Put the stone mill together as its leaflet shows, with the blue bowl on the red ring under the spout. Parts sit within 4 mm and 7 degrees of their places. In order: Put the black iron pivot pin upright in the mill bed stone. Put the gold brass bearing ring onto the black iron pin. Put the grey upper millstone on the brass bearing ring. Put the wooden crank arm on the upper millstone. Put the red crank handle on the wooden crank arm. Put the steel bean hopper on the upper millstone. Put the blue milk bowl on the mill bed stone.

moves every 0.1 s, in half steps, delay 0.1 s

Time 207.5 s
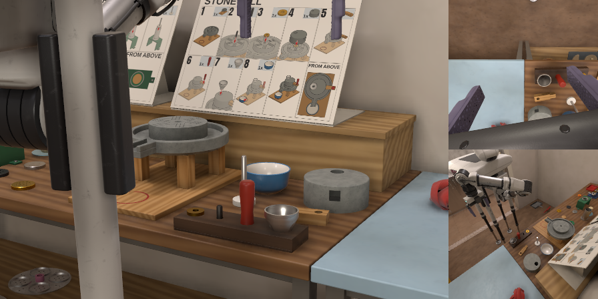C514 R522519476500600500406500533110e473497544

hold
R499496502
R499488504500498500500
R492498519500490500500
R482520539500482500500
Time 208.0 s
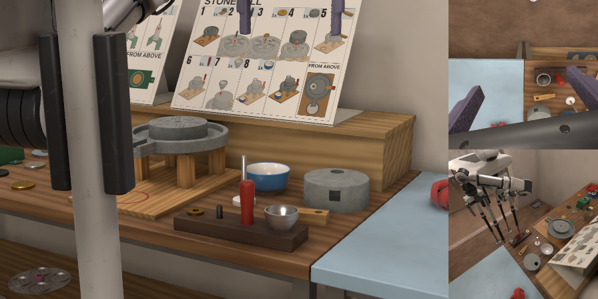C514 R521518478500600500405500530110e471497544

R472540559500472500500
R468552572500466500500
R465558575500464500500
R465560577500462500460e410534536
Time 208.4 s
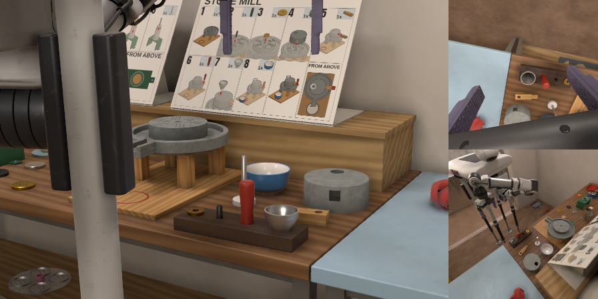C514 R514528493500600500400500507110e456504554

R465560577500462500460e402526527
R465558577500462500460e401522518
R465558577500462500500e394506504
R465560577499464502500e400510500
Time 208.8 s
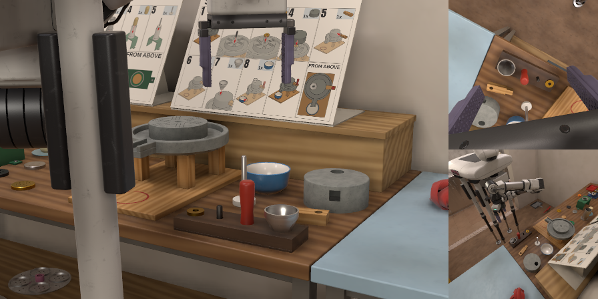C514 R508540507501600500402500481105e440509558

R465558577502464501460
R465558575502462501460
R465558575500462500460
R465560577500464500500
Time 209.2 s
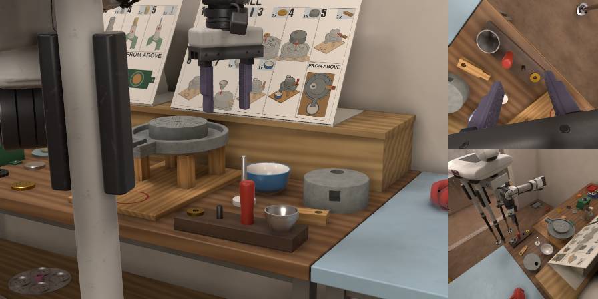C514 R499554526500600500413500451040e416516558

R468556572500466500500
R473552563500470500500
R481542544502478501500
R490532520
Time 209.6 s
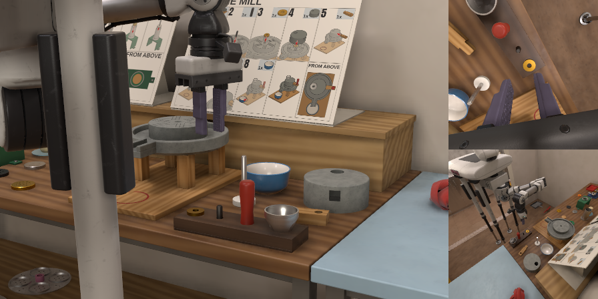C514 R494565539500600499425499434029e407521556

R498518506
R500508500500500500500
hold
hold
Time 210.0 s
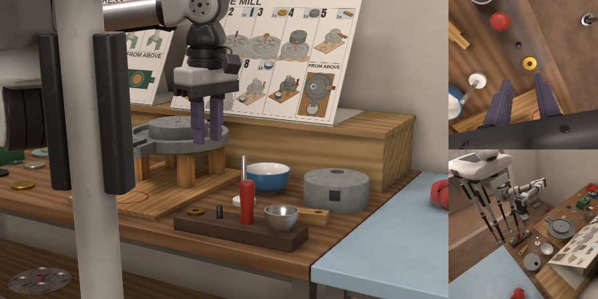C514 R493568541500600500426500432029e405524556

R502500501
R502510499
R506524495
R509544492
R514560489
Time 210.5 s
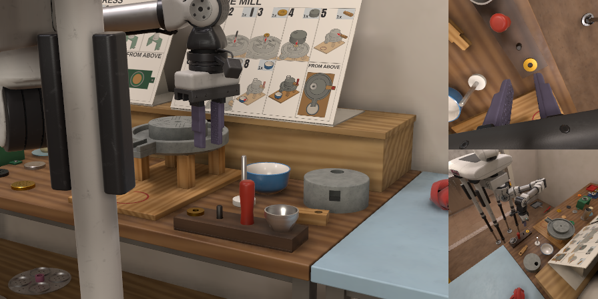C514 R494572540500600500426500432029e406526557

R516568488
R514568488501500498500
R511564491
R509556492
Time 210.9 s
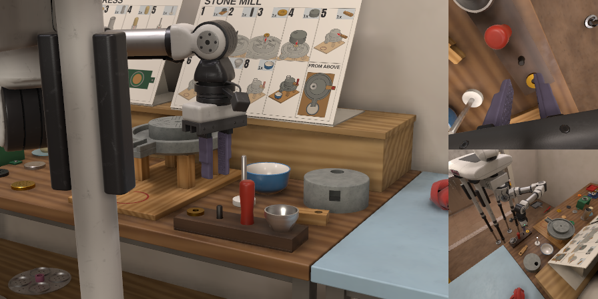C514 R497585538500600500426500432029e408531558

R506550495
R502544499
R500534500
R500526500
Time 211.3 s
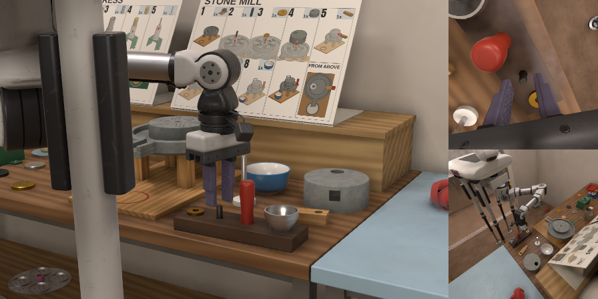C514 R498598537500600500426500432029e410537559

R500514500
hold
R500500500
R500500500500500500471
R500502500
hold
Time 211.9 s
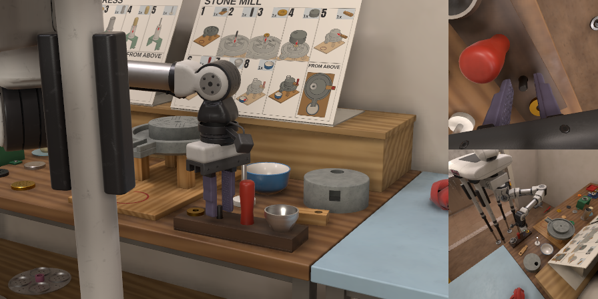C514 R498600537500600500426500432029e410538559

hold
hold
hold
hold
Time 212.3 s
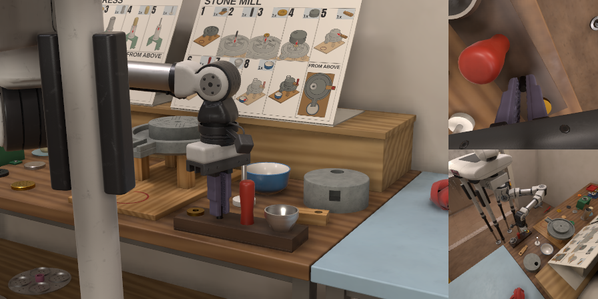C514 R498600537500600500426500432010e410538559

hold
R500486500
R499468502
R499444502
R498422508e495468496
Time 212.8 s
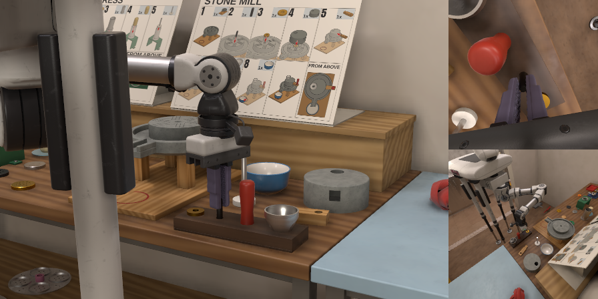C514 R498596537500600500426500432010e410536559

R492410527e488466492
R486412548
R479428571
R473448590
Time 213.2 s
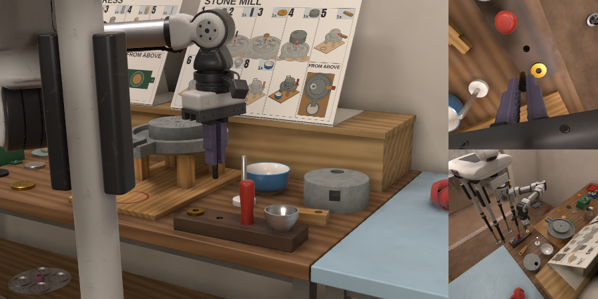C514 R496577544500600500426500432010e407529558

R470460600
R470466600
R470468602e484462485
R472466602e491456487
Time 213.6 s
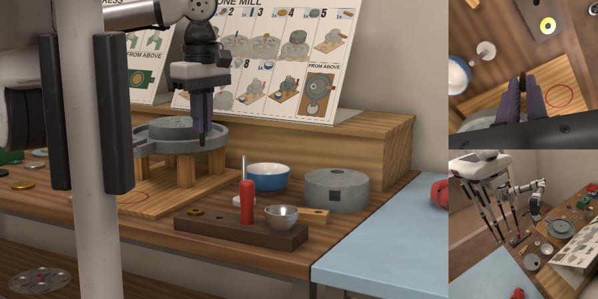C514 R489567569500600499426500432009e400523554

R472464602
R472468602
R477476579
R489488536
